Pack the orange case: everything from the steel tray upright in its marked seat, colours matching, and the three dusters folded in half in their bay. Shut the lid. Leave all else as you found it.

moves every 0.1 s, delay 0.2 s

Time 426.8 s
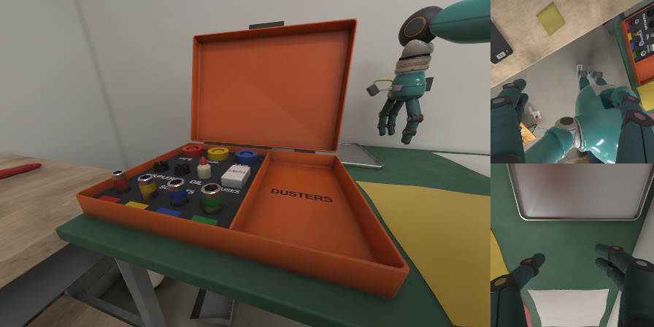C522 R602522362508600498521500598071t500452646i512539647m488540647e629474295 L426430221500600500573500568126t500575645i512426647m488426647e431406155 E457523

R499489478499481501500t500507500i500499500m500499500
R498490477499481501500t500504499i500494499m500494499
R498492476499481500500t500503500i500498500m500498500
R498492476498481500500t500504500i500498500m500497500
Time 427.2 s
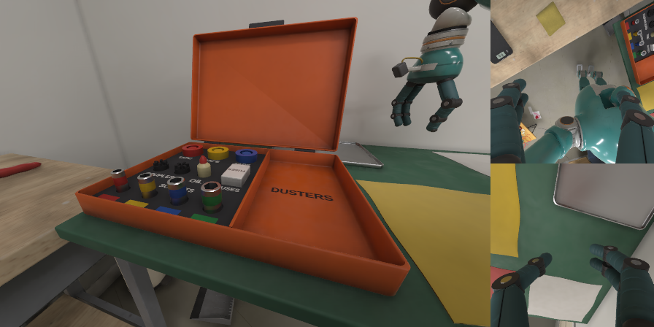C522 R603514352506600500494501600054t500462646i512533647m488533647e634471287 L426430221500600500573500568126t500575645i512426647m488426647e431406155 E457523

R498492476498481501500t500509498i500495499m500494499
R498492476499481501500t500502500i500499500m500499500
R498492476499480501500i500502500m500502500e508496481
R498492476499480501500t500498501e508491481
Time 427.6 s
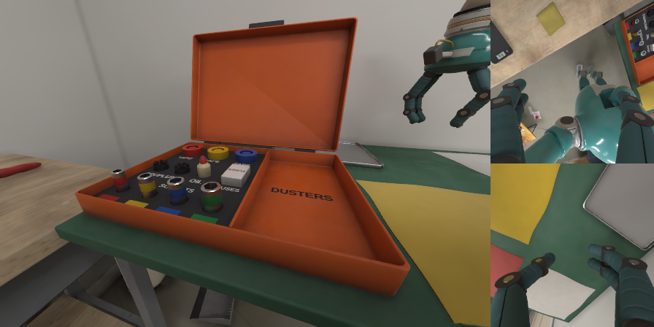C522 R602510342505600500466502594044t500468645i512529646m488529647e637474281 L426430221500600500573500568126t500575645i512426647m488426647e431406155 E457523

R498492476499481501500e506498483
R498491475499481501500
R498492476498481501500
R498491476499481501500
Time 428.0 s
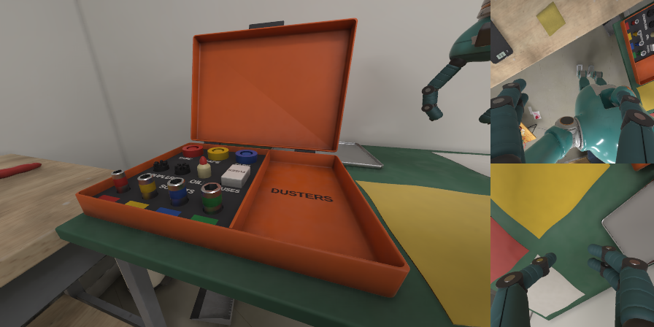C522 R601508332504600501443501582045t500468646i512530646m488530646e640474273 L426430221500600500573500568126t500575645i512426647m488426647e431406155 E457523

R498492476499481501500
R498492476499481501500e504501485
R498492477499481501500e504496484
R498492478499482501500e504494483
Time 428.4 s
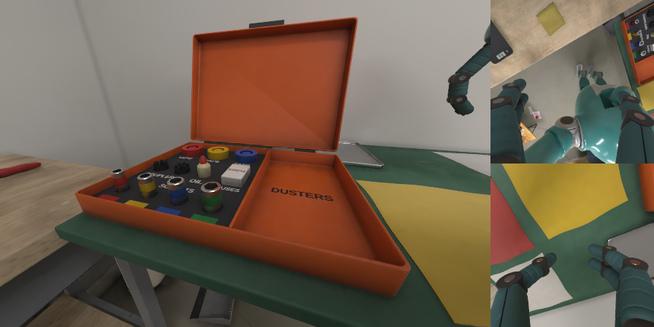C522 R600503320502600501419501559046t500468646i512531646m488531646e642476267 L426430221500600500573500568126t500575645i512426647m488426647e431406155 E457523

R498494481499485501500e502495486
R498495485499488500500e502496489
R499496490499492500500e501497493
R500497493499495500500e501498495
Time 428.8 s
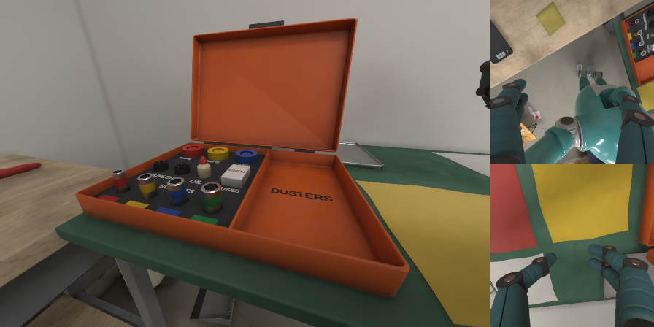C522 R600500311500600501407500536046t500468646i512531646m488531646e643475260 L426430221500600500573500568126t500575645i512426647m488426647e431406155 E457523

Re501499497
R500500499500499501500
hold
R500500501500500500500
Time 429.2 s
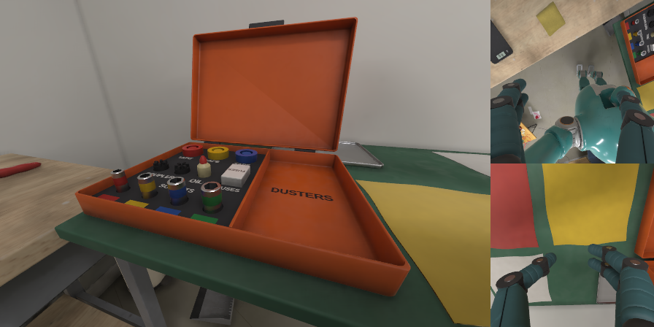C522 R599499307501600500404501528046t500468646i512531646m488531646e644474258 L426430221500600500573500568126t500575645i512426647m488426647e431406155 E457523

hold
R499500501
R498500501 B500500498
R497500502500499500500 B500500497
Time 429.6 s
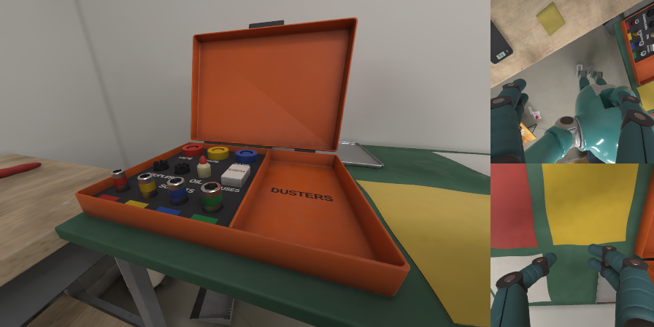C522 R599499308500600500404500527046t500468646i512531646m488531646e644474258 L426430221500600500573500568126t500575645i512426647m488426647e431406155 E457523

R497500502 B499500496
R496500503500499500500 B499500495
R495500504500499500500 B500500493
R494500505500498500500 B500500492
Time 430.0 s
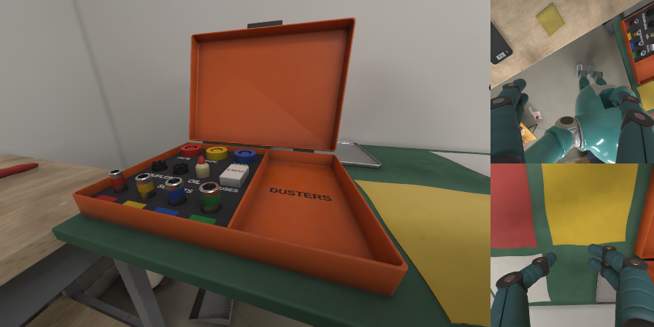C522 R598499308500600500404500526046t500468646i512531646m488531646e644473259 L426430221500600500573500568126t500575645i512426647m488426647e431406155 E457523

R493500506500498500500 B500500491
R492500506500498500500 B499499490
R491500506500498500500 B499499488
R491501507500497500500 B499500487
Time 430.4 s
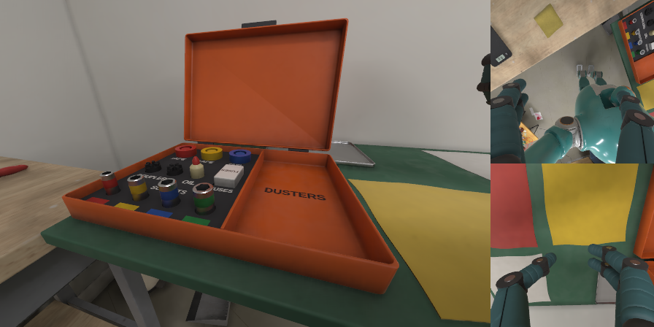C522 R596499310500600500403500524046t500468646i512531646m488531646e643472262 L426430221500600500573500568126t500575645i512426647m488426647e431406155 E457523

R489500508500497500500 B499500486
R487499508500497500500 B499500486
R488500508500497500500 B499500485
R487501509500497500500 B499500484
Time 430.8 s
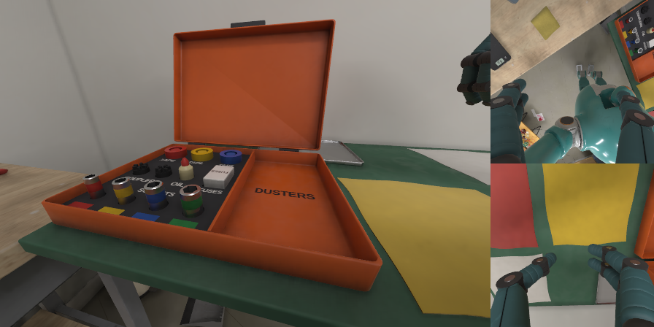C522 R591499313500600500402500520046t500468646i512531646m488531646e642470267 L426430221500600500573500568126t500575645i512426647m488426647e431406155 E457523

R486500509500497500500 B499499482
R485500509500496500500 B499499481
R484500510500496501500 B499500481
R484500510501496501500 B499500480
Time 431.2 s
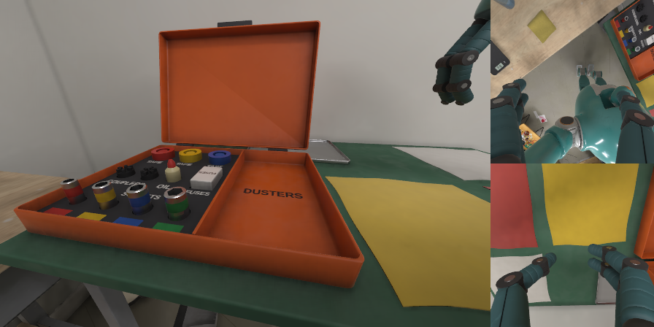C522 R586499317501600500401501516046t500468646i512531646m488531646e640468274 L426430221500600500573500568126t500575645i512426647m488426647e431406155 E457523

R483500509501496500500 B499500479
R482500510500496500500 B499500479
R481500510500495500500 B499499478
R480500510500495500500 B498499478
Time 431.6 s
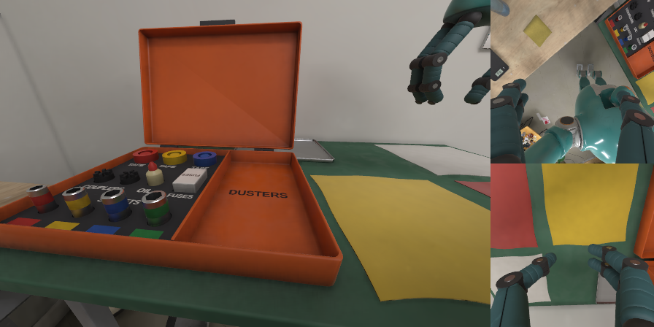C522 R579499321500600500400500510046t500468646i512531646m488531646e637465281 L426430221500600500573500568126t500575645i512426647m488426647e431406155 E457523

R481500510500495500500 B498500477
R480500509500495500500 B499500476
R478500508500495500500e488486516 B499500476
R478500509500496500500 B499499476
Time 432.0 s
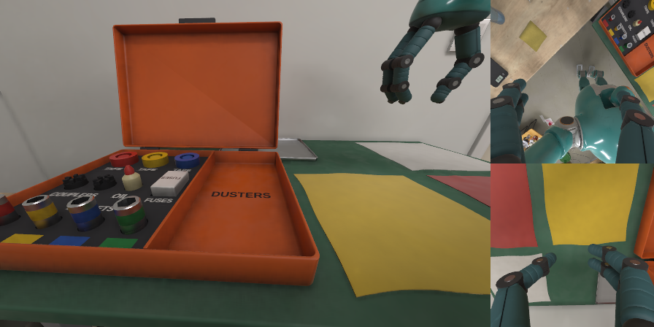C522 R570499325500600500400500503046t500468646i512531646m488531646e632460289 L426430221500600500573500568126t500575645i512426647m488426647e431406155 E457523

R479500509500496501500 B498499476
R478501509500495501500 B498499475
R478500508500494500500 B498500475
R477499507500495500500 B499500475
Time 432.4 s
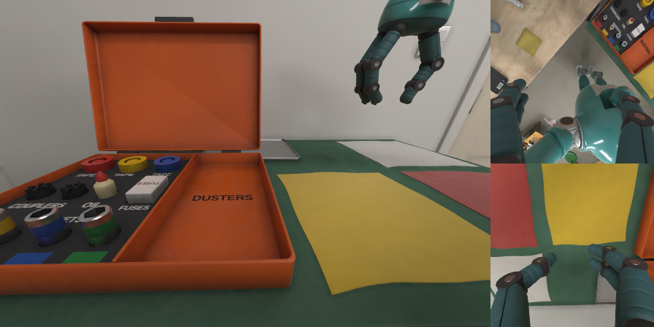C522 R561499329500600500400500496046t500468646i512531646m488531646e626455296 L426430221500600500573500568126t500575645i512426647m488426647e431406155 E457523

R476500507500495500500 B499500475
R476500507501495500500 B499499475
R477500506501495500500 B498499475
R478500506500495501500 B498500475
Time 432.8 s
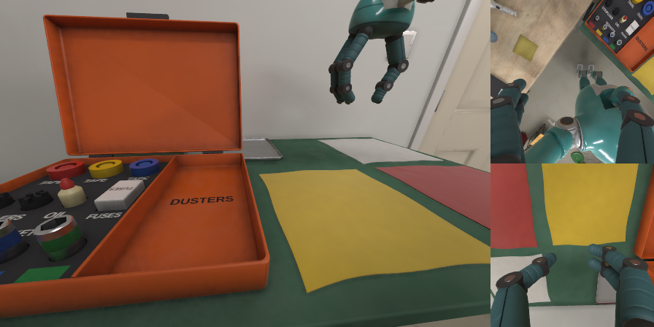C522 R551499332500600500401500488046t500468646i512531646m488531646e619450303 L426430221500600500573500568126t500575645i512426647m488426647e431406155 E457523

R478500505500495501500 B498500475
R477500504500495500500 B499500475
R477500504500495500500 B499499476
R478500504500495500500 B499499477
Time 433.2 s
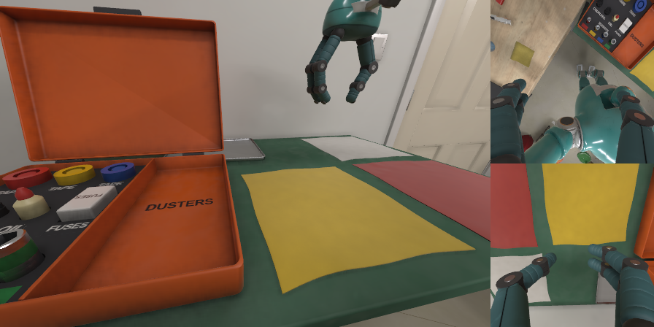C522 R541499335500600500402500481046t500468646i512531646m488531646e611446308 L426430221500600500573500568126t500575645i512426647m488426647e431406155 E457523

R478500504500496500500 B498500477
R479500503500496500500 B498500477
R479500501500495500500e482495507 B499500478
R480500502500495500500e481497507 B499499479
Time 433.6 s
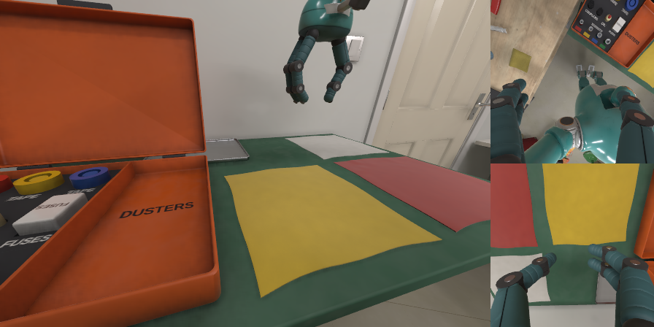C522 R531499336500600500404500474046t500468646i512531646m488531646e602441312 L426430221500600500573500568126t500575645i512426647m488426647e431406154 E457523

R480501503500496500500e483497507 B499499479
R481499502500496501500 B499500479
R482499500500496500500 B499500481
R482499500501497500500 B499500482
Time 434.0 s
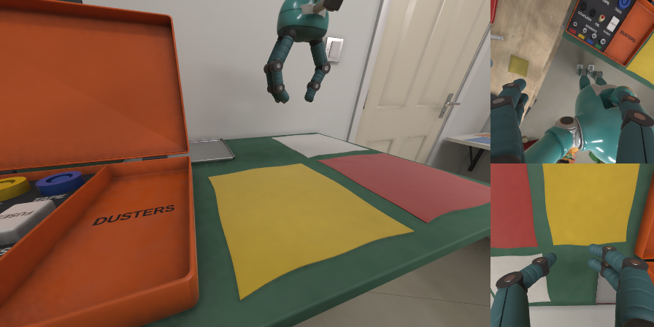C522 R522499337501600500406500467046t500468646i512531646m488531646e594439315 L426430221500600500573500568126t500575645i512426647m488426647e431406155 E457523

R483500500500497500500 B499500482
R485501501500497500500 B499500483
R485500500500497500500 B499499484
R486500500500497500500 B499499485
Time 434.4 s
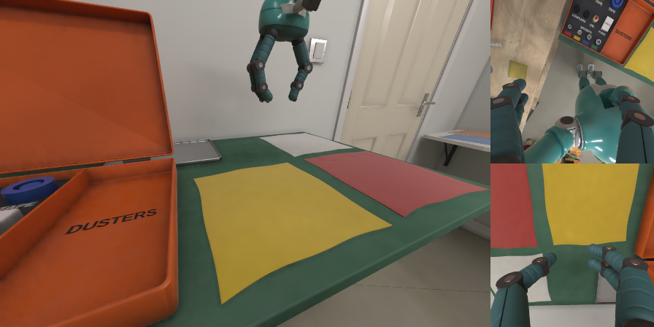C522 R515499337500600500407500462046t500468646i512531646m488531646e586437317 L426430221500600500573500568126t500575645i512426647m488426647e431406155 E457523

R487500500500497501500 B499500486
R488500500500497501500 B499500488
R489500499500498500500 B499500489
R490500499500498500500 B499500490
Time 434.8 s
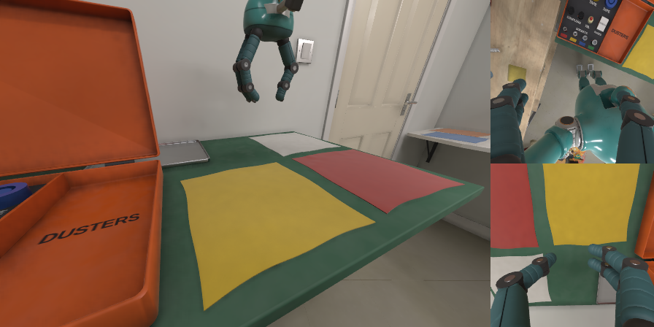C522 R508499337500600500409500458046t500468646i512531646m488531646e580435318 L426430221500600500573500568126t500575645i512426647m488426647e431406155 E457523

R491500500500498500500 B500500491
R492500499500498500500 B500500492
R493501500 B500500493
R495500500500499500500 B499499494
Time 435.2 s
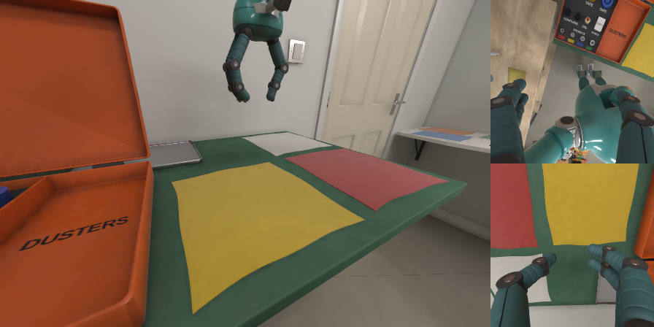C522 R504498337500600500411500455046t500468646i512531646m488531646e576435319 L426430221500600500573500568126t500575645i512426647m488426647e431406155 E457523

R496500499 B499499495
R498500500 B500500497
R498500500 B500500498
R498500500500499500500
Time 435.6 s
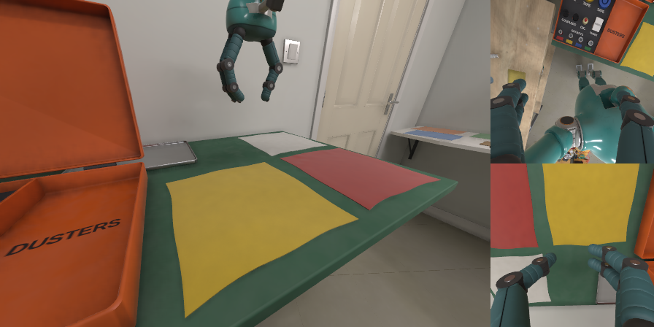C522 R502499337500600500411500454046t500468646i512531646m488531646e574434319 L426430221500600500573500568126t500575645i512426647m488426647e431406155 E457523

hold
hold
hold
hold
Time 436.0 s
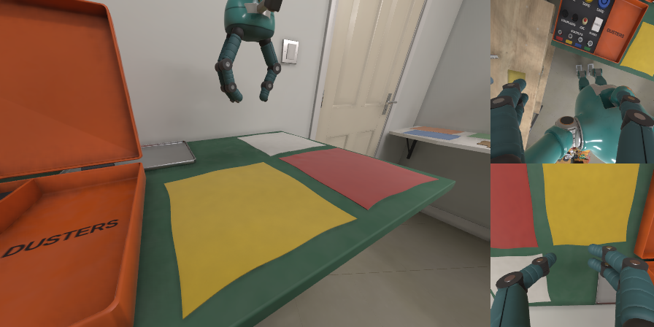C522 R501499337500600500412500453046t500468646i512531646m488531646e574434319 L426430221500600500573500568126t500575645i512426647m488426647e431406155 E457523

R500501500 L499501501
R499509501499500499500e496499501 L497508503499500499500e496505503
R499520501498500498500e493503504 L496518505498500498500e492512506
R499528501e495511507 L495526505e489520505
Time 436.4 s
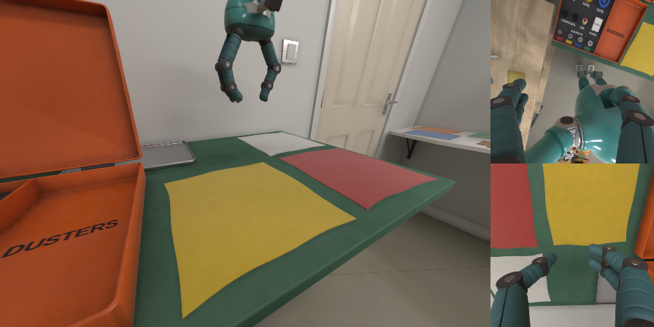C522 R501499337500600500412500453046t500468646i512531646m488531646e574434319 L426430221500600500573500568126t500575645i512426647m488426647e431406155 E457523

R499527501e500515507 L498526502e491524500
R500522500e503518506 L502523498e492526498
R501517498e504521506 L504519496e493526499
R501514499501500501500e505522504 L503516496501500501500e494525500
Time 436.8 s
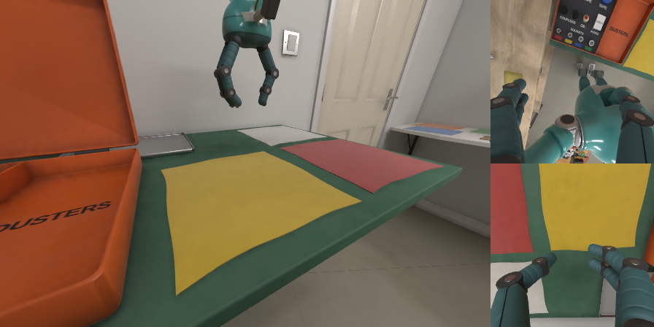C522 R500501338502600498412501453046t500468646i512531646m488531646e571428322 L424431224502600498573500568126t500575645i512426647m488426647e426404157 E457523

R501514500e505521503 L503515497e497524500
R500510500501500501500e505521502 L503511497501500501500e499522501
R500502499501500501500e504511499 L504503497e503513501
R501497499e502501497 Le504504500
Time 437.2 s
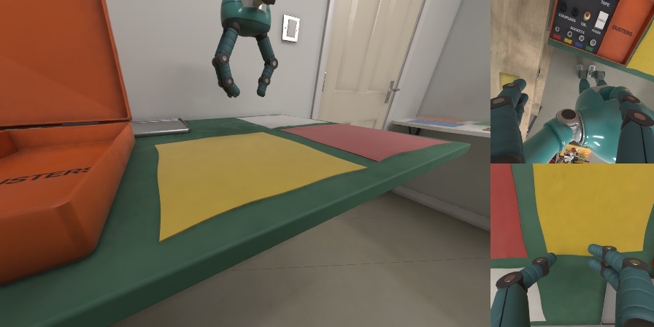C522 R500496338501600499412500453046t500468646i512531646m488531646e572425325 L424426224501600499573500568126t500575645i512426647m488426647e423402157 E457523

L501499499
hold
L499502501500500500500
hold
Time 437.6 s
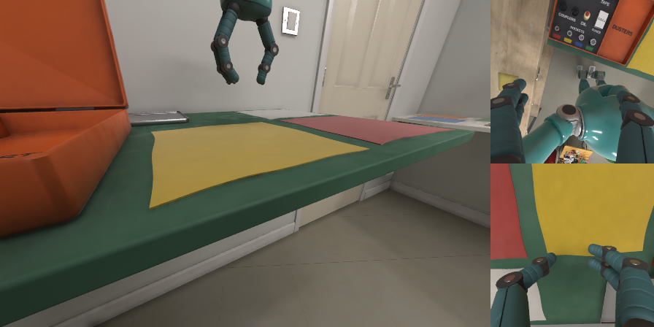C522 R499491339500600500412500453046t500468646i512531646m488531646e573423325 L425422223500600500573500568126t500575645i512426647m488426647e423401158 E457523

B500500494
L500500500 B499500481
B498500464
R500501500 B497500450
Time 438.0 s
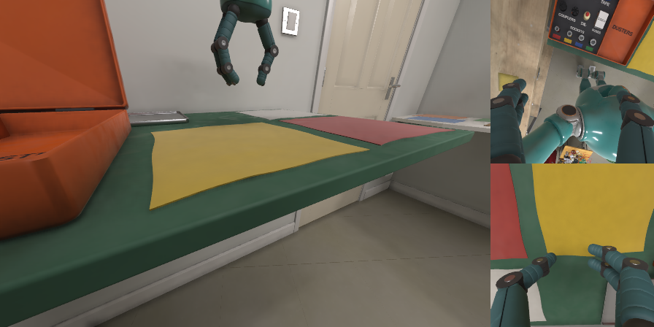C522 R500491339500600500412500453046t500468646i512531646m488531646e572423325 L425423223500600500573500568126t500575645i512426647m488426647e423401158 E457523

B497501440
B497501434
B497501430
B497500431
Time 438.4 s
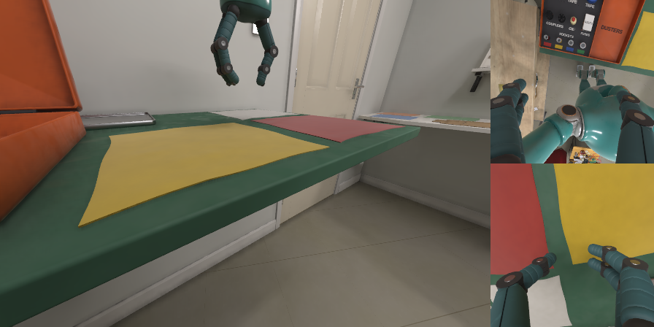C522 R499491339500600500412500453046t500468646i512531646m488531646e572423325 L425422223500600500573500568126t500575645i512426647m488426647e423401158 E457523

B497500437
B497500447
B498500459
B499500473
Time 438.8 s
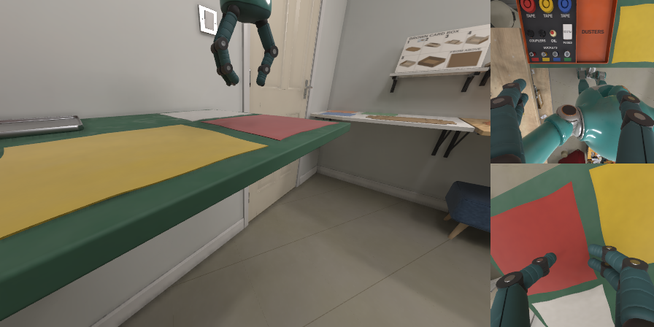C522 R499491339500600500412500453046t500468646i512531646m488531646e572423325 L425422223500600500573500568126t500575645i512426647m488426647e423401158 E457523

B499501488
hold
hold
hold
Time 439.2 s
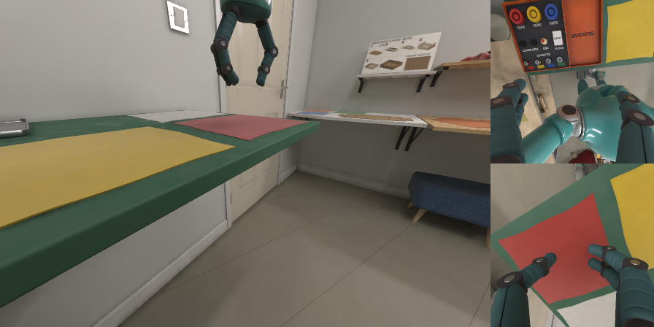C522 R499491339500600500412500453046t500468646i512531646m488531646e572423325 L425422223500600500573500568126t500575645i512426647m488426647e423401158 E457523

hold
hold
L499500499
L497500497501499500500
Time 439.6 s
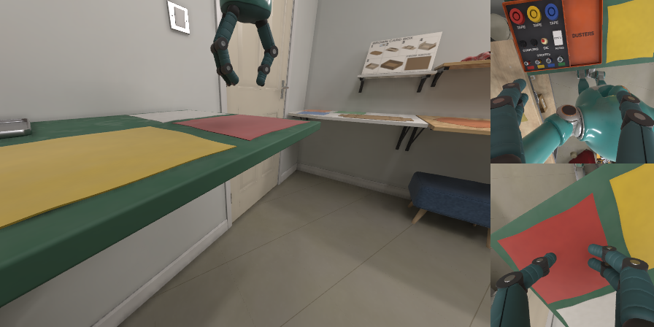C522 R499491339500600500412500453046t500468646i512531646m488531646e572423325 L425423223500600500573500568126t500575645i512426647m488426647e423401158 E457523

L494500495502497500500
L491500493503495500500e498504491
L488500491503494499500e498505488
L485501489504493499500e497508485
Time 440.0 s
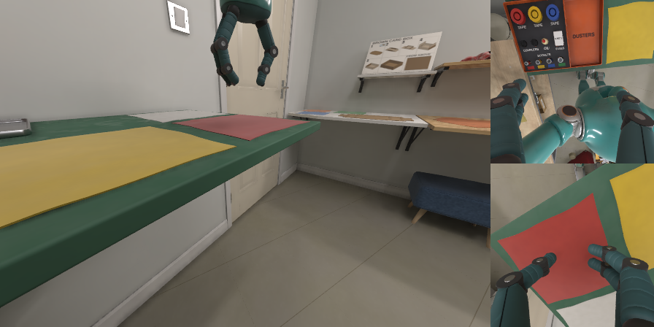C522 R499491339500600500412500453046t500468646i512531646m488531646e572423325 L424422222500600502572499569126t500575645i512426647m488426647e422402156 E457523

L482503487505492498500e495511483
L481504486506492498500e493514481
L479506485506491497500e491516480
L477509485506490497500e490518480
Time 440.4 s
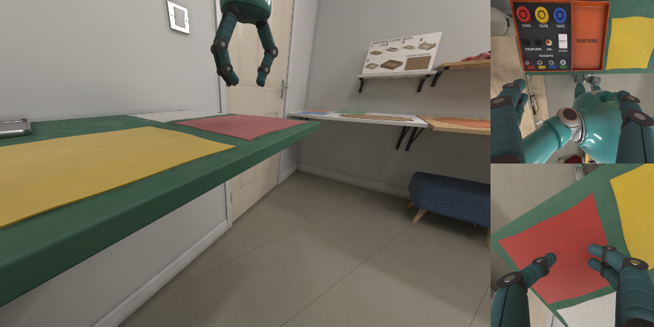C522 R499491339500600500412500453046t500468646i512531646m488531646e572423325 L417423217501600508564493576126t500575645i512426647m488426647e421405150 E457523

L476511486507490496500e488521481
R500500500 L476514487507491495500e486524483
L476518490506492494500e484526485
L477521494505493493500e482527489
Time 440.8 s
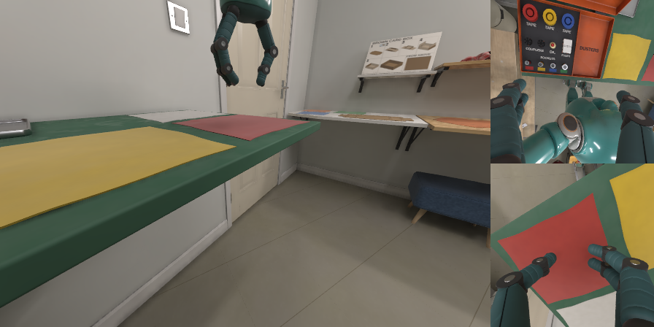C522 R499491339500600500412500453046t500468646i512531646m488531646e572423325 L408426211504598518552482583126t500575645i512426647m488426647e417413142 E457523

L478523499504493492500e480528493
L481525504504495492500e478529498
L484527510503497493500e477528503
L488528515502498493500e477527507
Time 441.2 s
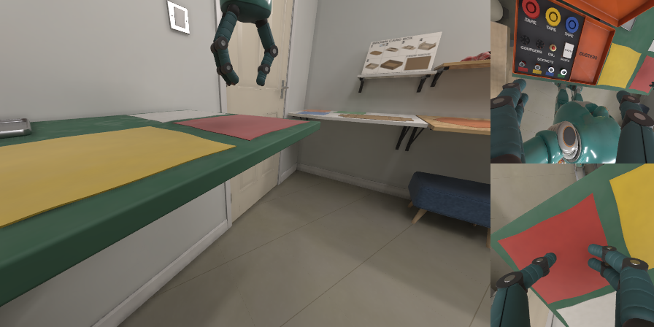C522 R499491339500600500412500453046t500468646i512531646m488531646e572423325 L398435209512595528540470587126t500575645i512426647m488426647e409425137 E457523

L492528521501500494500e477524513
L497527526499502495500e476522519
L501526530498502495500e476520524
L506523533497504497500e479514527
